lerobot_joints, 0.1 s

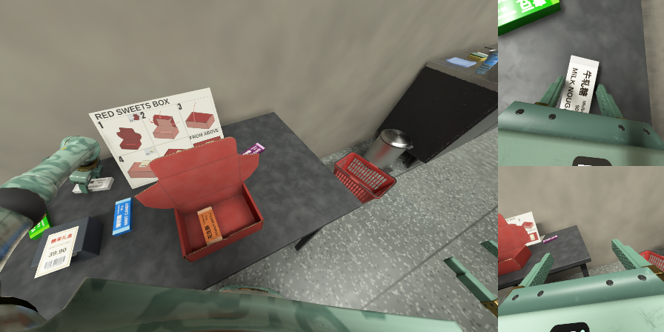R joints -41 18 54 108 -67 72 -110, 257 -478 981, 92 38 -7, 38 -93 -2, 110. L joints 48 50 -39 39 59 -88 -62, 440 685 822, -13 47 -87, 97 24 -1, 61. Torso joints 359. Base. Head 5 51. Camera 134 7 1390, 62 6 -78, 9 -100 0
{"right_j1.pos": -41.3, "right_j2.pos": 17.8, "right_j3.pos": 53.8, "right_j4.pos": 108.4, "right_j5.pos": -67.5, "right_j6.pos": 72.4, "right_j7.pos": -110.0, "right_grip.pos": 100, "left_j1.pos": 48.0, "left_j2.pos": 49.7, "left_j3.pos": -39.3, "left_j4.pos": 39.2, "left_j5.pos": 58.8, "left_j6.pos": -87.7, "left_j7.pos": -62.0, "left_grip.pos": 55, "t1.pos": 359.4, "forward.pos": 0.0, "left.pos": 0.0, "turn_left.pos": 0.0, "pan.pos": 5.4, "tilt.pos": 51.2}

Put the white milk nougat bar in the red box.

{"right_j1.pos": -41.3, "right_j2.pos": 17.8, "right_j3.pos": 53.8, "right_j4.pos": 108.4, "right_j5.pos": -67.5, "right_j6.pos": 72.4, "right_j7.pos": -110.0, "right_grip.pos": 100, "left_j1.pos": 48.0, "left_j2.pos": 49.7, "left_j3.pos": -39.3, "left_j4.pos": 39.2, "left_j5.pos": 58.8, "left_j6.pos": -87.8, "left_j7.pos": -62.0, "left_grip.pos": 38, "t1.pos": 359.4, "forward.pos": 0.1, "left.pos": 0.0, "turn_left.pos": 0.0, "pan.pos": 5.3, "tilt.pos": 51.2}
